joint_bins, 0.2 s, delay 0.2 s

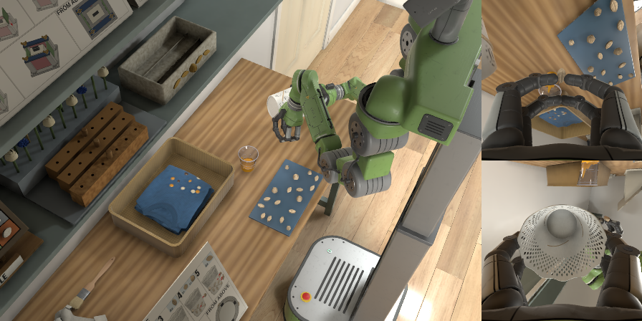R joints 50 1 14 46 141 -136 -159, 437 -246 161, 57 81 14, -82 58 -3, 113, tips 18 -65 147, 18 64 147, -18 64 147, -18 -62 147. L joints -44 -6 42 72 41 -141 56, 416 -43 167, 14 19 -97, -79 61 0, 7, tips 18 10 131, 18 -13 131, -18 -6 130, -18 6 130. Torso joints 843. Base. Camera -22 1138 1606, 28 -55 -78, -87 -49 3

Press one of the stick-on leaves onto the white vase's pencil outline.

128 127 133 121 127 128 125 196 128 128 128 128 127 128 128 128 128 127 128 128 124 161 110 124 135 122 87 0 128 128 128 128 128 128 128 128 128 128 128 128 129 128 128 128
